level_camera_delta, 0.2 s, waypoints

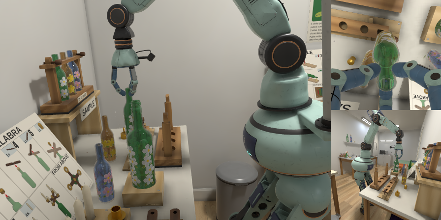R -145 222 923, -1 100 -1, -37 -1 -93, 17, tips 0 -16 145, 15 9 145, -14 8 145. Base. Camera 507, -2 31 95, 100 6 0

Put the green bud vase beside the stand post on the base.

R539497533501500499485t500514493i482489490m518490489 B500500500
